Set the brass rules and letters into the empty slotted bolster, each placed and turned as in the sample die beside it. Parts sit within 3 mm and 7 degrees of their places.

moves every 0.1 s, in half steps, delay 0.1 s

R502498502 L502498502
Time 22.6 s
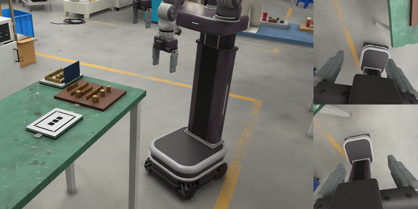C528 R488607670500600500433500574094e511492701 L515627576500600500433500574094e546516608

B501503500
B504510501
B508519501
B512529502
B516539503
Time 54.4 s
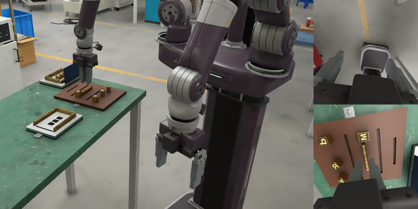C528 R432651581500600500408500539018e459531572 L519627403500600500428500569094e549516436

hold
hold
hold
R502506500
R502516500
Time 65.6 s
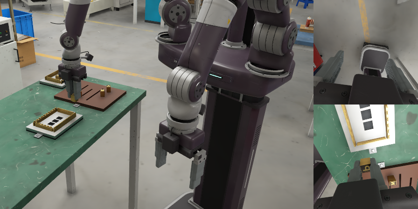C528 R426647530501600501409500542021e457528537 L519627403500600500428500569094e549516436

R440498408498498502500
R448504418498496502500
R456512432
R472528456
R486542476
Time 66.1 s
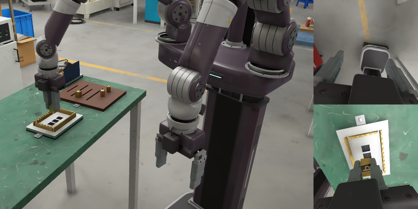C528 R414649512501600501408500540021e454535527 L519627403500600500428500569094e549516436

R496540490
R500528498
R502514500
hold
hold
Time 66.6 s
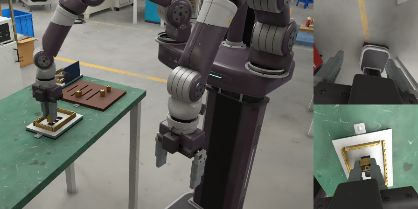C528 R413657510500600500408500540021e452544524 L519627403500600500428500569094e549516436

hold
R502500502
R502504502
R502508502
R502508502
R502508502
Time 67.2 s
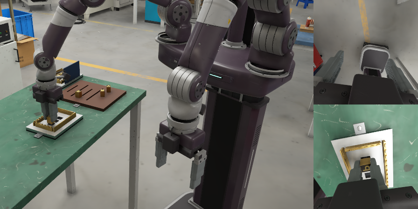C528 R413658510500600500408500540021e451545524 L519627403500600500428500569094e549516436

R504508500
R504508500
R502508500
R502506500
hold
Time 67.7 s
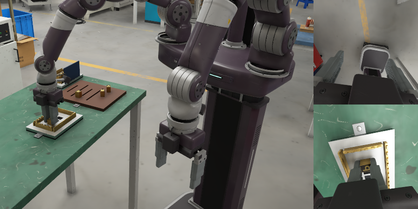C528 R413661510500600500408500540021e451548524 L519627403500600500428500569094e549516436

hold
R502498500500500500514
hold
hold
hold
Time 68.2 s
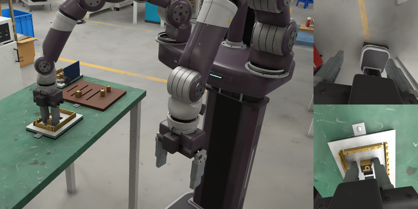C528 R413661510501600500408500540035e451548524 L519627403500600500428500569094e549516436

R502496502
R502484502
R504468502
R510448512500504500500
R518438526500510500500
R530450550500518500500
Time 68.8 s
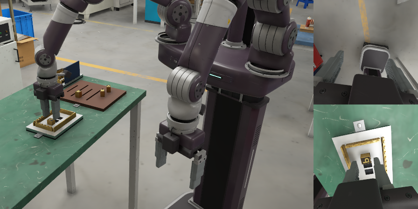C528 R414654512500600500409500542035e452542525 L519627403500600500428500569094e549516436

R544472570500526500500
R554490588500532498500
R558496596500534498500
R560498600502536500500
R560498600502536500500
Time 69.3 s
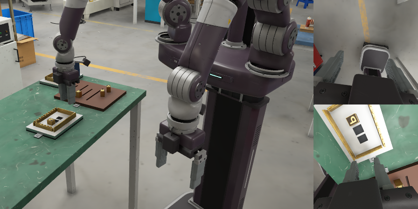C528 R427649535500600500425500566035e457528540 L519627403500600500428500569094e549516436

R562498600502536498500
R562498602500536498500
R562500602500538500500
R560500602502538500500
R562498600502536498500
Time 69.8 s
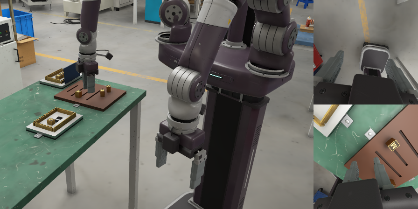C528 R442649562500600499451500587035e462524559 L519627403500600500428500569094e549516436

R562500600502536498500
R558502594502534500500
R552504584502530500500
R538510562502522498500
R524516538502514498500
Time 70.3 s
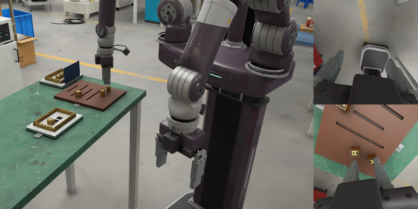C528 R455650584500600499477501597035e469525577 L519627403500600500428500569094e549516436

R512512518
hold
hold
R502498502
hold
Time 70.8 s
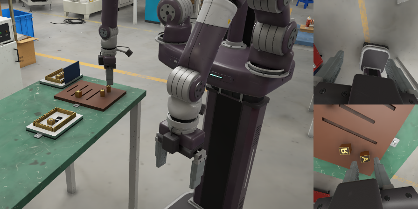C528 R456652586501600500480500598035e469526579 L519627403500600500428500569094e549516436

R502504500
R502512500
R502522500
R500530498
R502526498
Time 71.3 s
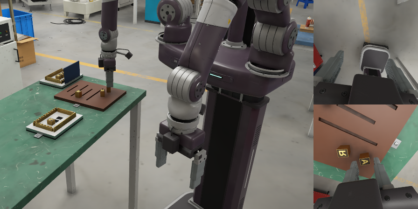C528 R456656586501600500480500598035e468529580 L519627403500600500428500569094e549516436

R502516500500500502500
R502506500
hold
hold
hold
R502498502500502500465
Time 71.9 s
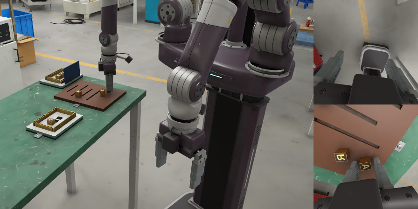C528 R456659586500600500480500598035e467533581 L519627403500600500428500569094e549516436

hold
hold
hold
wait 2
R504484500
R502468498
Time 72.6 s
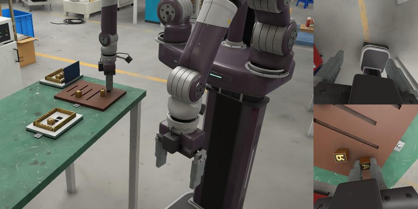C528 R456658586500600500481500598021e467532580 L519627403500600500428500569094e549516436

R500450494500496500500
R494440486498494500500
R482450468498486500500
R470472446500478500500
R456490424500470500500
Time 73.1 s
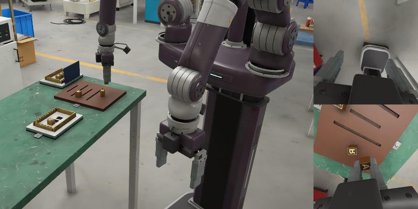C528 R453647581500600500473500596021e469523576 L519627403500600500428500569094e548516436

R446496408498464500500
R444498400498462500500
R444498400498462502500
R444498400498460502500
R442498400498460500500
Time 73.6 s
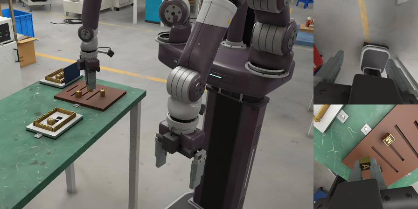C528 R439647557501600501444500583021e462523557 L519627403500600500428500569094e548516436

R442498400498460500500
R444498402498462502500
R444498402498462502500
R444498402498462502500
R448502410498464502500
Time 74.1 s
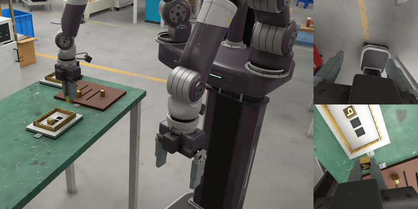C528 R424647531501600501418500557021e457527539 L519627403500600500428500569094e549516436

R456510424498470500500
R472526450498480500500
R484542472498488502500
R494540488
R500530496
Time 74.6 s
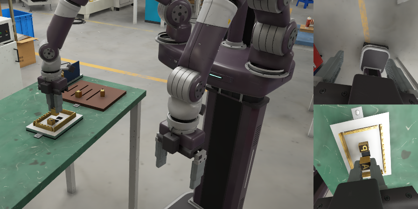C528 R416654516501600501408500540021e452539528 L519627403500600500428500569094e549516436

R502514500
hold
hold
hold
R502502502
R502508502
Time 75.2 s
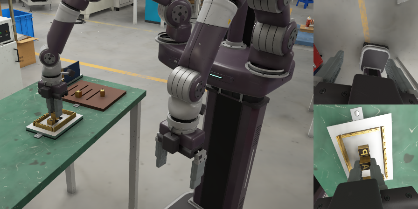C528 R416657516500600500408500540021e452541528 L519627403500600500428500569094e549516436

R502510500
R502508500
R504508500
R502508502
R504510500
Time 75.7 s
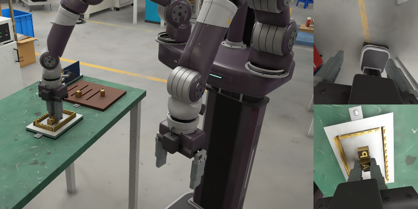C528 R416659516500600500408500540021e451543528 L519627403500600500428500569094e549516436

R502508500
hold
hold
R502500500500500500514
hold
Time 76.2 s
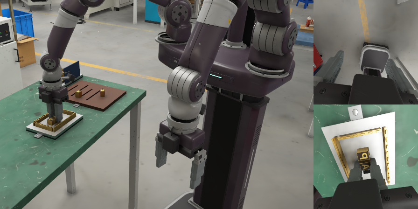C528 R416661516500600500408500540023e451545528 L519627403500600500428500569094e549516436

hold
hold
R504494500
R504482502
R502468504
R504450514
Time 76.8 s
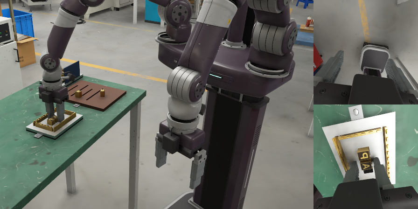C528 R416660516500600500408500540035e451544528 L519627403500600500428500569094e549516436

R508438530
R514450558
R518472584
R522490602
R522496612
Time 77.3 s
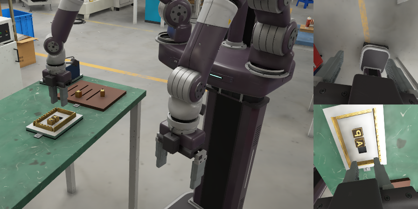C528 R418649530500600500408500540035e454531539 L519627403500600500428500569094e549516436

R524498616500502500500
R526500616
R522500608
R522504596
R516512572
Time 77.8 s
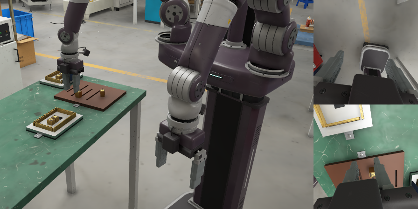C528 R423649559500600499409500541035e456530558 L519627403500600500428500569094e549516436

R512518546
R506512522
R504502506502502500500
hold
hold
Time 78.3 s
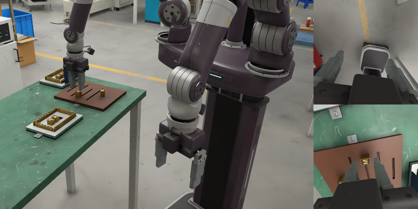C528 R425652567500600500409500541035e455532562 L519627403500600500428500569094e549516436

R502504502
R502512502
R504524500
R504530498
R504526500
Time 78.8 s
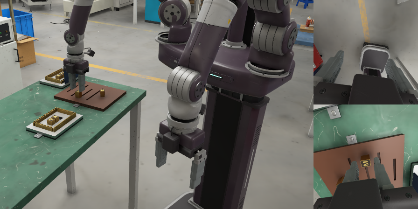C528 R425656568500600500409501541035e454536563 L519627403500600500428500569094e549516436

R502518500
hold
R502500500
hold
R504498500500500500465
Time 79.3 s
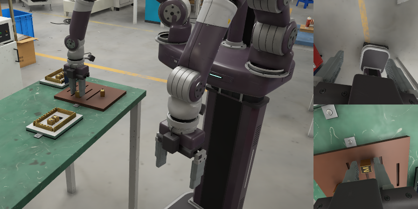C528 R425659567500600500409500541035e453538563 L519627403500600500428500569094e549516436

hold
hold
hold
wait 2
R502484500
R502470500
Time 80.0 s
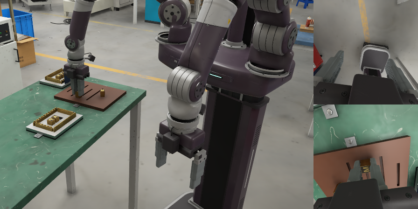C528 R425659567501600500409501541021e453538563 L519627403500600500428500569094e549516436

R500450496500510500500
R500440490500522500500
R498450480500538500500
R498470470500554500500
R496486464500566500500
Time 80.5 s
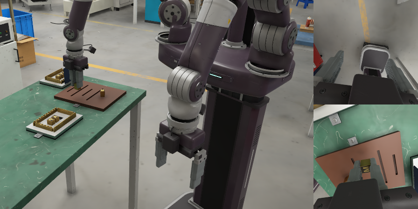C528 R425648564500600500420500559021e456528559 L519627403500600500428500569094e549516436

R496494462498574500500
R496498462498576500500
R496498460498576500500
R496498460500578502500
R496496460500578502500
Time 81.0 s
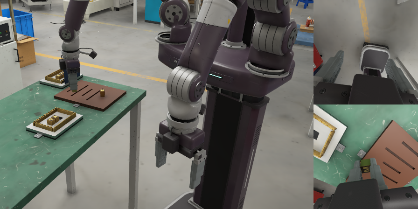C528 R423647554500600500475500597021e456528552 L519627403500600500428500569094e549516436

R496496460498578500500
R496496462498578500500
R496498462500576500500
R494498460500576502500
R494496460500578502500
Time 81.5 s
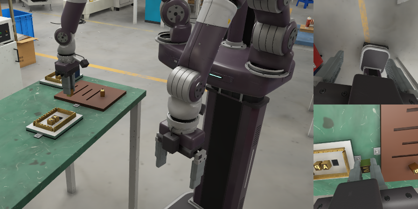C528 R421647544500600501545499589021e455529545 L519627403500600500428500569094e549516436

R496496462498578500500
R496498462498576500500
R496498460498576500500
R496496460500578502500
R496496460500578502500
